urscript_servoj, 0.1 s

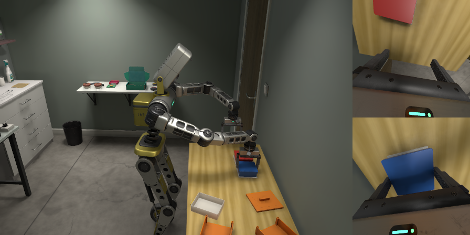R joints 68 2 -63 35 -124 86 -68, 588 -97 852, 0 -1 -100, -99 -11 0, 108. L joints 87 34 -97 88 88 -81 -30, 490 154 933, 0 0 -100, -99 -11 0, 110. Torso joints 446. Base. Camera 393 -1514 1801, -15 90 -41, 99 17 -1
servoj([1.1794, 0.0430, -1.1001, 0.6131, -2.1646, 1.4974, -1.1798]) # right
rq_move(4) # right
servoj([1.5230, 0.5975, -1.6932, 1.5344, 1.5383, -1.4193, -0.5233]) # left
rq_move(0) # left
set_torso([0.446])
set_base([0.000, 0.000, 0.0000])

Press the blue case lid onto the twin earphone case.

servoj([1.1733, 0.0462, -1.0962, 0.6107, -2.1590, 1.4860, -1.1867]) # right
rq_move(0) # right
servoj([1.5217, 0.5973, -1.6936, 1.5342, 1.5375, -1.4182, -0.5232]) # left
